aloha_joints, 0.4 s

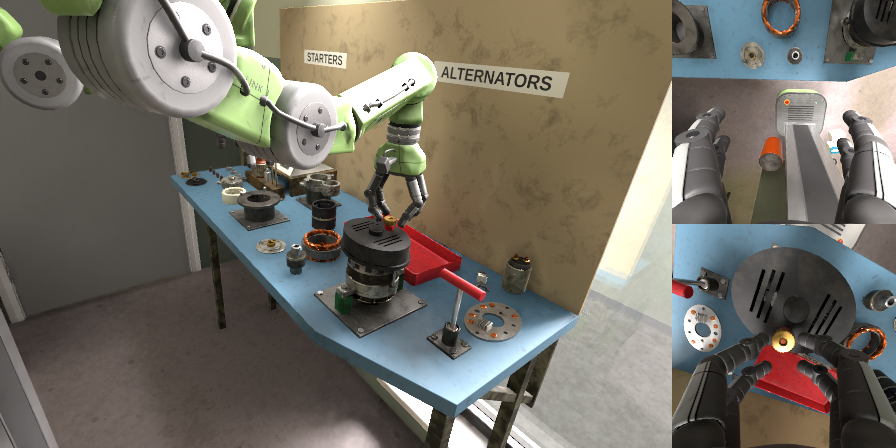R joints -17 22 28 52 134 128 37, 581 -43 188, 0 0 -100, -42 91 0, 31, tips 19 -24 147, 18 23 147, -18 23 147, -18 -23 147. L joints -8 -57 93 81 106 164 -156, 355 159 299, 0 0 -100, 0 -100 0, 126, tips 18 74 147, 18 -74 147, -18 -74 147, -18 74 147. Torso joints 839. Base. Camera 68 -541 500, 54 72 -43, 81 -58 4
[-0.143, -0.988, 1.630, 1.418, 1.850, 2.856, -2.719, 1.00, 0.018, 0.074, 0.147, 0.018, -0.074, 0.147, -0.018, -0.074, 0.147, -0.018, 0.074, 0.147, -0.301, 0.392, 0.485, 0.911, 2.339, 2.237, 0.643, 0.25, 0.019, -0.024, 0.147, 0.018, 0.023, 0.147, -0.018, 0.023, 0.147, -0.018, -0.023, 0.147, 0.839, 0.000, 0.000, 0.000]

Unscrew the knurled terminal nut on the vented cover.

[-0.143, -0.988, 1.630, 1.418, 1.850, 2.856, -2.719, 1.00, 0.018, 0.074, 0.147, 0.018, -0.074, 0.147, -0.018, -0.074, 0.147, -0.018, 0.074, 0.147, -0.270, 0.409, 0.391, 1.023, 2.303, 2.297, 1.519, 0.25, 0.019, -0.024, 0.147, 0.018, 0.023, 0.147, -0.018, 0.023, 0.147, -0.018, -0.023, 0.147, 0.839, 0.000, 0.000, 0.000]
